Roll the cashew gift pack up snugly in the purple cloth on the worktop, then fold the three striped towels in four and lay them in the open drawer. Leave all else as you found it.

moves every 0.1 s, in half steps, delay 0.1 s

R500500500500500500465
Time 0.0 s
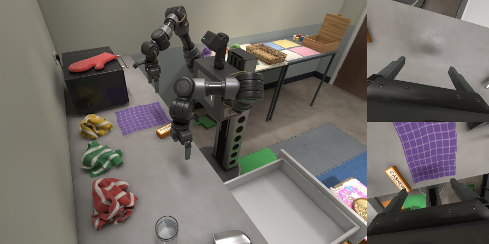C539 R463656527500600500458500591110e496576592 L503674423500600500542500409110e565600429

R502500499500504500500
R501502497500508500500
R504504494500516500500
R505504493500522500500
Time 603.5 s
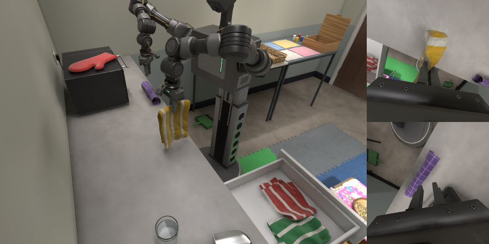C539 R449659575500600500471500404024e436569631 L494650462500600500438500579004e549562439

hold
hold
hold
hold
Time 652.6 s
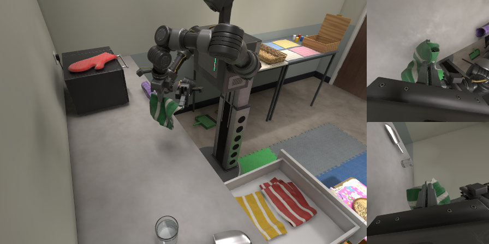C539 R502646464482500402500400500002e473677575 L479638467495599513526489596005e540560432

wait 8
L500500500500500500531
hold
hold
hold
hold
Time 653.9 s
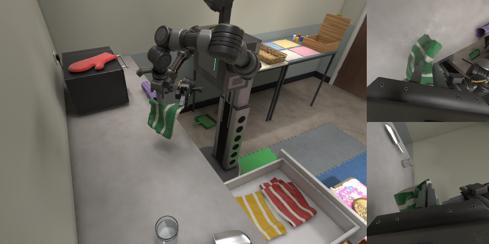C539 R502646464482500402500400500002e473677574 L479638467495599513526489596032e540560432

hold
hold
hold
L500496500
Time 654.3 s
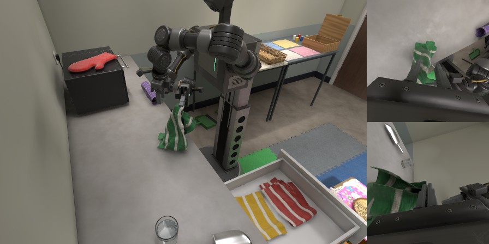C539 R502646464482500402500400500002e473677574 L479638467495599513526489596036e540560432

R500498504 L500488500
R499498507 L500478500
R500498509 L497470499
R499496512 L497464495500498500500
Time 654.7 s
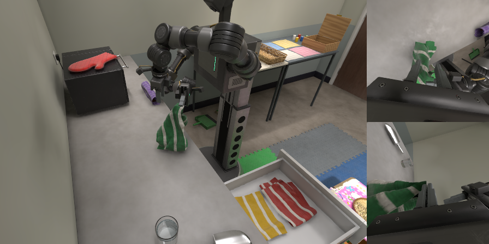C539 R502646465482500402500400500002e473677575 L479636467495599513526489596036e540559433

R496494515502500499500 L497458490502496499500
R492492520504498500500 L499458480504492500500e522472509
R487486524509494500500 L503462470509484500500e532476502
R485482528511492499500 L506470459512478501500e536490487
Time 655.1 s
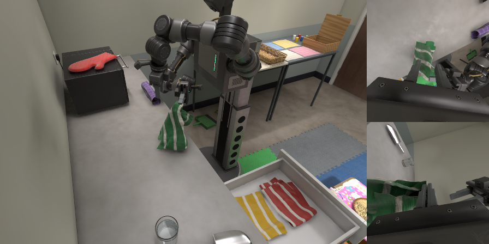C539 R501644468483502401500400498002e471677577 L478627464494599515523487596036e542555435

R479480530513492498500 L507478450515472499500
R478482529514490497500 L508484445515470499500
R475480530515490499500 L507484443518468500500
R475482530517490498500 L509486446516468501500
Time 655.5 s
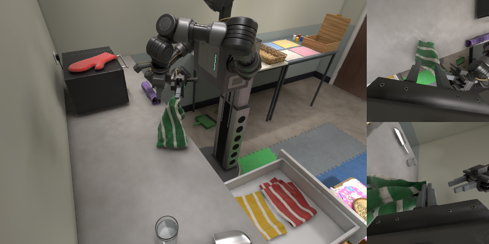C539 R497640474489511401499401489002e458665582 L480622454491597524504477597036e549555431

R476480532517490498500 L511488450517468498500
R477480529517490498500 L514494455516470497500
R476478528515492499500 L513500463517472494500
R476476523516492501500 L514508469519472493500
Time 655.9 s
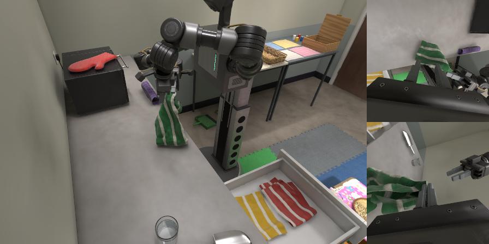C539 R492636480496520402499402480002e442639586 L482620444486594532483465592036e555559425

R478474522516490501500 L514512473518472491500
R478474522516490501500 L516514474518472491500
R479472521515492499500 L517514476518472491500
R478470522513492500500 L516514479520472490500
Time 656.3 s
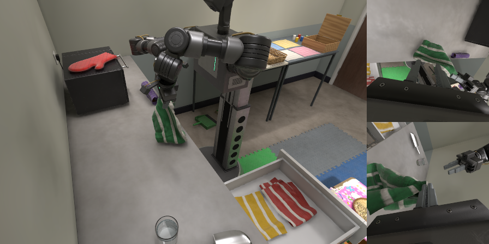C539 R488632484501529404501404471002e437618591 L484623439485590540466457584036e559564421

R479470521513490500500 L516514479520472490500
R478472522513490500500 L515514477520472490500
R479470521513490500500 L514514475519472493500
R478470522513490500500 L514514475519472493500
